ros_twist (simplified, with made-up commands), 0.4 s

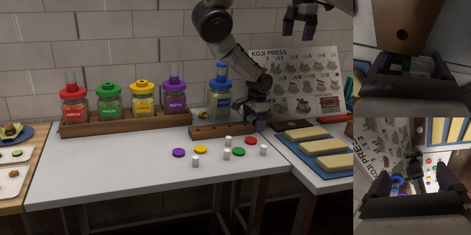R 160 -60 350, -1 1 -100, -98 17 1, 94. L 188 62 15, 0 0 -100, 98 -18 0, 77. Base. Camera -529 792 515, 79 -43 -44, -47 -88 0

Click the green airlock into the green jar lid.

right_twist: {linear: {x: 0.000, y: 0.000, z: 0.000}, angular: {x: 0.00, y: 0.00, z: 0.00}}
right_gripper: {position: 0.094}
left_twist: {linear: {x: 0.001, y: 0.000, z: 0.029}, angular: {x: 0.00, y: 0.00, z: 0.00}}
left_gripper: {position: 0.073}
cmd_vel: {linear: {x: 0.000, y: 0.000}, angular: {z: 0.000}}
